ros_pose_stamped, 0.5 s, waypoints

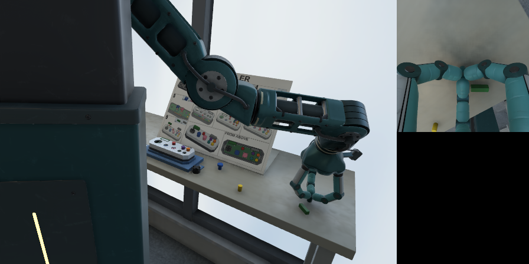R 33 -515 13, 0 0 -100, -90 43 0, 6, tips 0 -11 137, 9 5 137, -11 6 137. Base. Camera -400 -141 376, 91 -15 -38, -14 -99 6
pose: {position: {x: 0.0326, y: -0.5146, z: 0.0126}, orientation: {x: -0.534, y: 0.846, z: -0.001, w: 0.002}}
gripper: {position: 0.0062}
thumb: {thumb_x: 0.0000, thumb_y: -0.0108, thumb_z: 0.1366}
index: {index_x: 0.0095, index_y: 0.0055, index_z: 0.1371}
middle: {middle_x: -0.0107, middle_y: 0.0062, middle_z: 0.1367}
base: {forward: 0.0000, left: 0.0000, turn_left: 0.000}

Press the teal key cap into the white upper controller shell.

pose: {position: {x: 0.0459, y: -0.4912, z: 0.0426}, orientation: {x: -0.534, y: 0.846, z: -0.001, w: 0.002}}
gripper: {position: 0.0000}
thumb: {thumb_x: 0.0000, thumb_y: -0.0070, thumb_z: 0.1335}
index: {index_x: 0.0038, index_y: 0.0019, index_z: 0.1324}
middle: {middle_x: -0.0051, middle_y: 0.0031, middle_z: 0.1324}
